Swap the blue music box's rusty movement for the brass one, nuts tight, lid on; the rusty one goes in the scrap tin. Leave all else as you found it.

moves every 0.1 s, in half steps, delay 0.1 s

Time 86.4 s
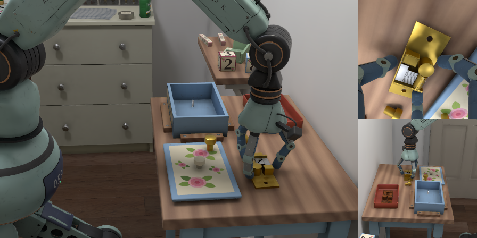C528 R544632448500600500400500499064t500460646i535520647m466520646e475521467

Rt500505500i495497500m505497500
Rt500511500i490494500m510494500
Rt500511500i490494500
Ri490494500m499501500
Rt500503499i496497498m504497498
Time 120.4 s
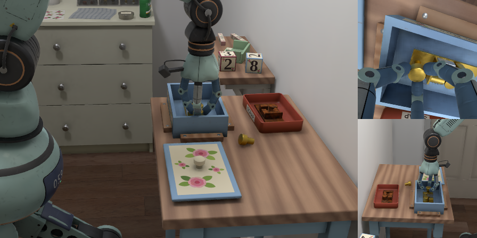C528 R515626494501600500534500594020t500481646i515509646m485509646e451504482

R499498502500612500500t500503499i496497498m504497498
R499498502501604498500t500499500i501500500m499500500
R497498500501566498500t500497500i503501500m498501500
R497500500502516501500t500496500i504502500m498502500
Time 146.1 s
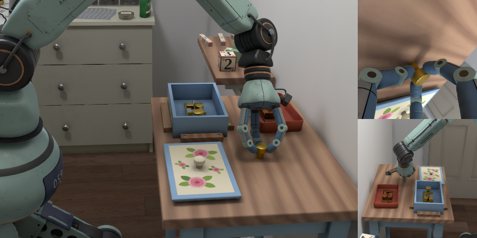C528 R547631461503582442504442418017t500488642i517507644m483507644e479524486

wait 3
Rt500516491i464486473m536487473
Rt500515491i465485474m535486473
Rt500507496i481493490m519493490
Rt500500499i499500500m500500501
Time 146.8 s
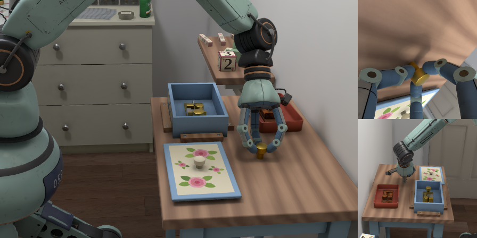C528 R547631461503582443504442418017t500487643i517507644m483507644e479524486

Rt500498500i502501500m498501500
Rt500497500i502502500m497502500
hold
Rt500498500i501501500
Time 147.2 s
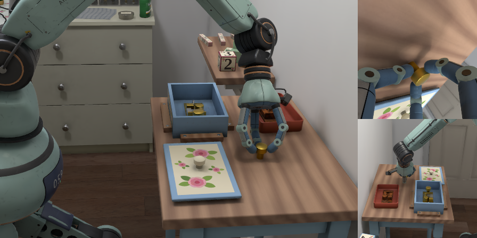C528 R547631461503582443504442418024t500484643i520509644m480509645e479524486

hold
Rt500497501i500501500
Ri499500500
hold
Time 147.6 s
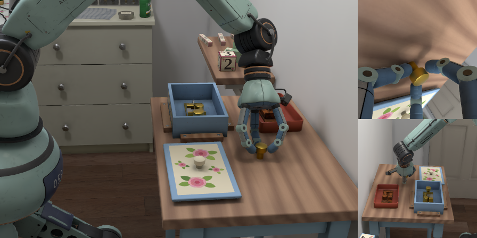C528 R547631461503582443504443418026t500482643i520510644m480509645e479524486

Rt500497501i501501501m499502501
Rt500495502i502502501m498503501
Rt500494503i502503502
R501492506t500495502i502503501m498502501
R500480514
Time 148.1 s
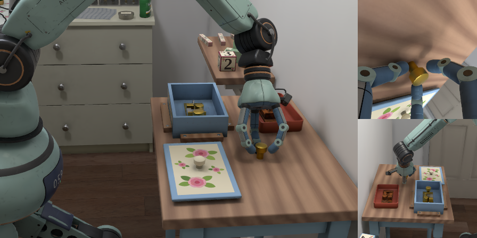C528 R548631461503582443504443418033t500476646i522512646m478512646e479524486

R498474516502498501500m499501501
R498474513507494505500t500498500
R501476506515486510500m499501500
R500480497523478516500
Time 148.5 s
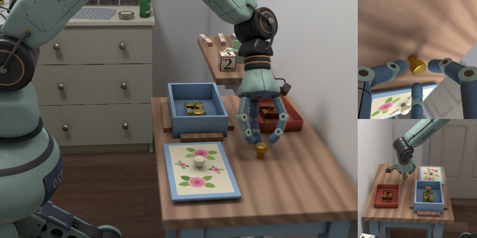C528 R547625464503585447511447416037t500473646i523513646m477513647e476521486

R500484490529470518500
R501486488533464519500
R499486487536460518500
R499488487536460515500
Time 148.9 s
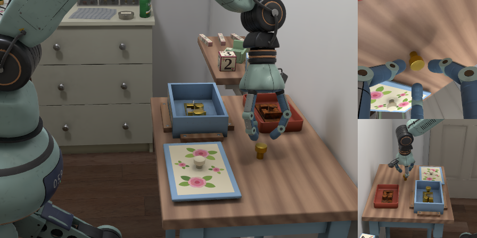C528 R547623463502594467535468412038t500473646i523513646m476513646e473518481

R502488487534460511500
R502490487533462509500
R501492488530468506500
R500496493522476503500
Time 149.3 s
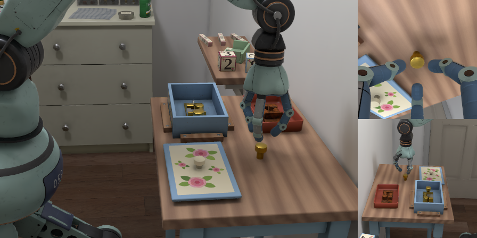C528 R548620461500600494563496423038t500473646i523513646m476513646e471517474

R501498496512486501500
R500498497504494501500
hold
R500500500
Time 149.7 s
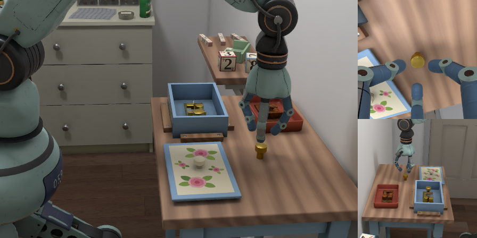C528 R548620460500600500568500427038t500473646i523513646m476513646e471517472

hold
R500510500
R500524503
R500532503
R502532501m501500500
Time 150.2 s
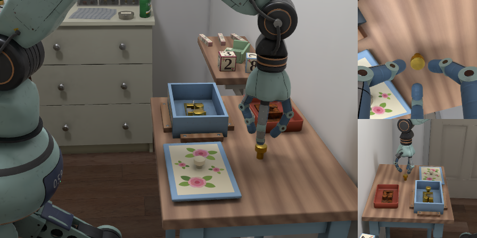C528 R548623461500600500568500427038t500473646i523513646m476513646e473518472

R500530500t500511500i491495500m510495500
R500526500
R500518500t500506500i496498500m504498500
Rt500505498i492496497m508495497
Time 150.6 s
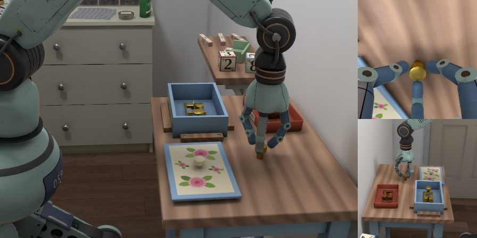C528 R548629461500600500568500427024t500480646i518510646m482510647e475520472

Rt500512494i483490491m517490490
Rt500519489i475485483m526485483
hold
R500488500m524486484
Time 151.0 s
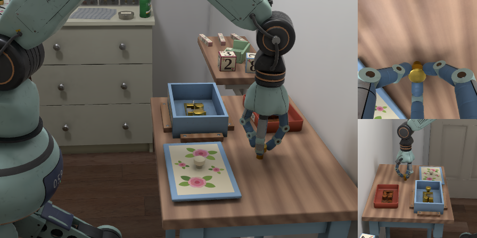C528 R548629461500600500568500427019t500482645i515509645m485509646e475520472

R500466500
R497440505498498499500i477487485
R491420513498494499500
R477430536500486500500
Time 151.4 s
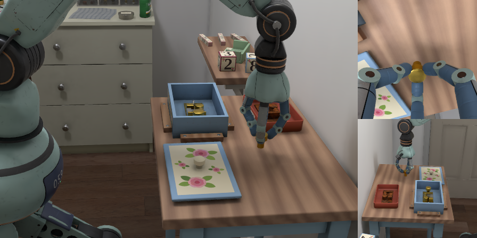C528 R547617462500600499570499428019t500483645i515509645m485509646e470515473

R462456564502476501500
R451480583499470502500
R445492589499466502500
R446498587502466501500
